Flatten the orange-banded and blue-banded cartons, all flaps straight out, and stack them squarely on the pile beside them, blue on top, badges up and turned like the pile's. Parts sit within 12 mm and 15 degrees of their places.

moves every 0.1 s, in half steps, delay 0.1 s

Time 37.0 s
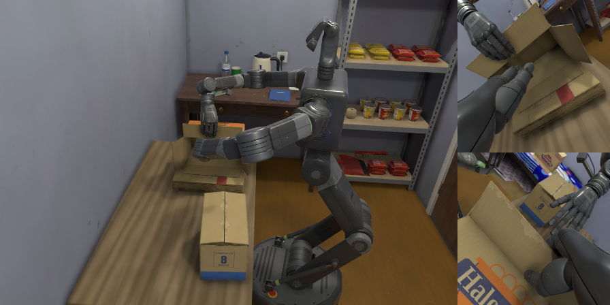C529 R486696637500600500520500402000t516540623i521553625m504548625r488545621l473549609e538653707 L487707581501598519497519402027t555396574i527357597m505352608r483355598l460377585e523628494

hold
hold
L500524541e474520521
Re502504501 L499548581502502501500e450548548
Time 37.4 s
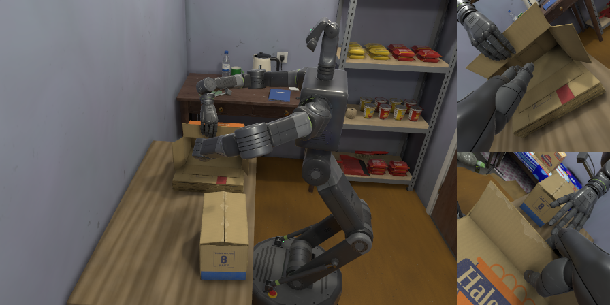C529 R486696637500600500520500402000t516540623i521553625m504548625r488545621l473549609e538653707 L487707582501598519497519402028t555396574i527357597m505350606r483355598l460377585e522625495

L501564603504504499500e441570562
Ri498474486m502483488r500497498 L499562605504504501500e448572565
L501560603504504501500
L503558602508504500500
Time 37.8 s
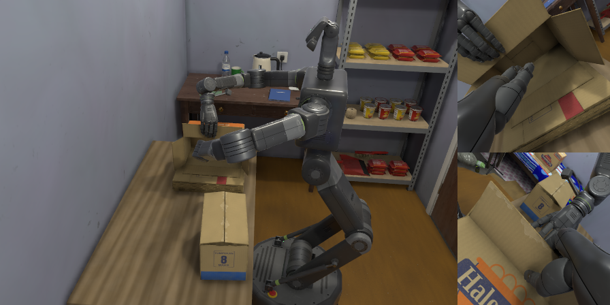C529 R486696637500600500520500402000t516540623i521553625m504548625r488545621l473549609e538652707 L486720602502598521494521402028t555396574i527357597m505350606r483355598l460377585e511637507

L503554604518502500500
L508548605529500499500
L510540605535500500500e523638542
L510534607537500499500e535644551
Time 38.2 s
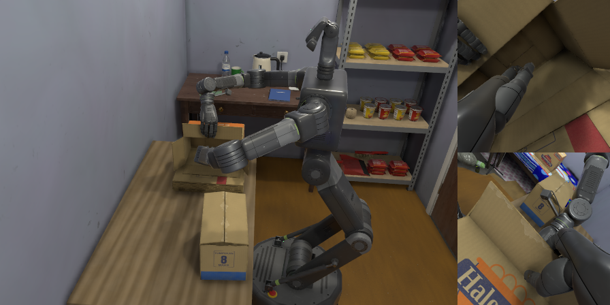C529 R486696637500600500520500402000t516540623i520552625m504548625r487545621l473549609e538652707 L487730623503594534493534406028t555396574i527357597m505350606r483355598l460377585e506654520

L509530609537498499500e545638563
L509520611537498499500e548622577
L511502611534500498500e548604585
Rt500534482m502482488 L511486611533500498500
